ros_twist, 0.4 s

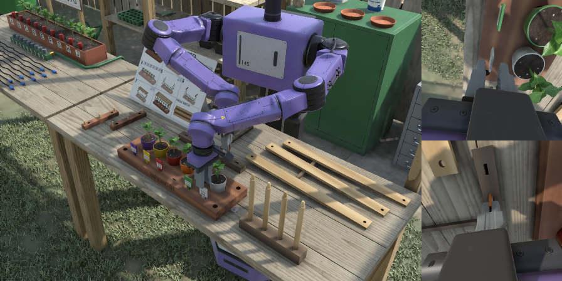R 370 1 77, 0 0 -100, 99 -17 0, 2. L 608 58 110, 0 -1 -100, -99 17 0, 22. Base. Camera 1463 633 1008, -68 -44 -58, -54 84 -1

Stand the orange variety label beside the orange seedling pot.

right_twist: {linear: {x: 0.018, y: -0.008, z: 0.145}, angular: {x: 0.00, y: 0.00, z: 0.00}}
right_gripper: {position: 0.000}
left_twist: {linear: {x: 0.005, y: 0.117, z: 0.152}, angular: {x: 0.00, y: 0.00, z: -0.21}}
left_gripper: {position: 0.036}
cmd_vel: {linear: {x: 0.000, y: 0.000}, angular: {z: 0.000}}
